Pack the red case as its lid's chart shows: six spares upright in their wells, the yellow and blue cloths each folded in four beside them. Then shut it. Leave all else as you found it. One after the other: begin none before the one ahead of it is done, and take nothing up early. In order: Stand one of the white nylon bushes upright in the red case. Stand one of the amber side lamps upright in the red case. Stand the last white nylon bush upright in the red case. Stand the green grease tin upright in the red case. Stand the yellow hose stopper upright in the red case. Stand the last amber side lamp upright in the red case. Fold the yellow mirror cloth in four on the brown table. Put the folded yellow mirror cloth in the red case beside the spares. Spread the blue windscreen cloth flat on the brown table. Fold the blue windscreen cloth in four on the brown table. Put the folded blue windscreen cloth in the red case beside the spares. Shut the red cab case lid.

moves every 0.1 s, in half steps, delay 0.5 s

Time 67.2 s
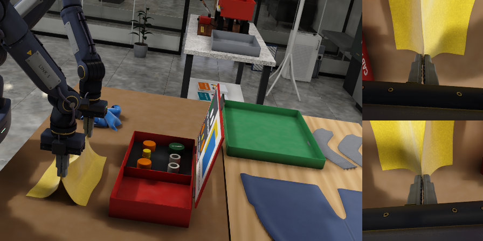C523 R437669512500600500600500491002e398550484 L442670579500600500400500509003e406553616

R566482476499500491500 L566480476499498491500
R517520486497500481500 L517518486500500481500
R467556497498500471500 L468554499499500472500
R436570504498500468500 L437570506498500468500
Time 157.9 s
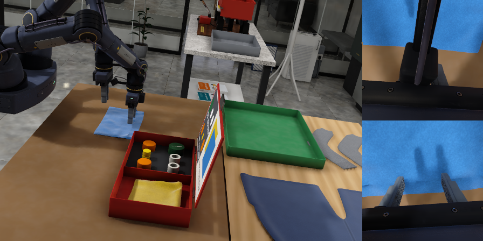C523 R471689661500600500507500600062e430585611 L443671663509600499493500400023e411550703

hold
hold
R500502500
R504502499
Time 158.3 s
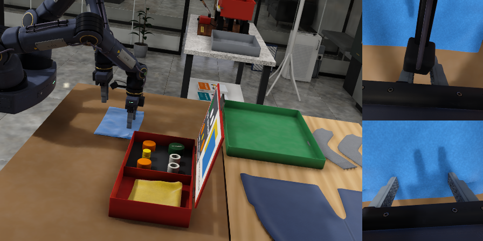C523 R472692660500600500507500600084e431587612 L443671663509600499493500400023e411550703

R509502499
R513502498
R513502498
R513502498
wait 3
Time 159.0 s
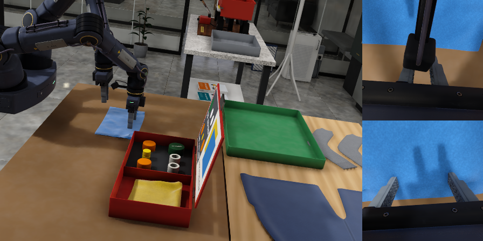C523 R473692660500600500507500600084e432588612 L443671663509600499493500400023e411550703

R506482498
R515464497
R531464499
R539476498 L497498502
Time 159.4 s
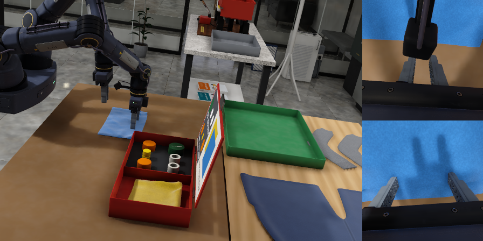C523 R475692660499600500507500600084e432589612 L443671663509600499493500400023e411550703

R528488499
hold
hold
hold
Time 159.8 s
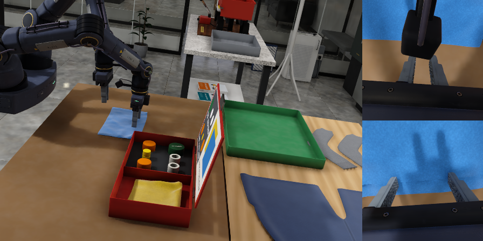C523 R477689660499600500507500600084e432588612 L443671663509600499493500400023e411550703

R500510500501500497471 L512526500500500500533
R501522502 L525554498
R500528500 L529570498e546554475
R501524502 L525572498e543556474
